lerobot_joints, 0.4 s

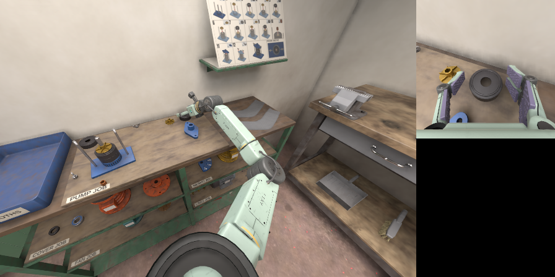R joints 46 73 -67 84 -97 52 -15, 955 65 56, 62 59 -52, 69 -73 0, 84. Torso joints 570. Base. Camera 239 -7 486, 74 -7 -67, -9 -100 0
{"j1.pos": 45.8, "j2.pos": 72.7, "j3.pos": -67.2, "j4.pos": 83.7, "j5.pos": -97.0, "j6.pos": 52.4, "j7.pos": -15.2, "grip.pos": 70, "t1.pos": 570.2, "forward.pos": 0.0, "left.pos": 0.0, "turn_left.pos": 0.0}

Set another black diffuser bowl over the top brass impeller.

{"j1.pos": 46.1, "j2.pos": 71.4, "j3.pos": -68.1, "j4.pos": 83.8, "j5.pos": -97.6, "j6.pos": 51.4, "j7.pos": -15.8, "grip.pos": 70, "t1.pos": 570.3, "forward.pos": 0.1, "left.pos": 0.0, "turn_left.pos": 0.0}
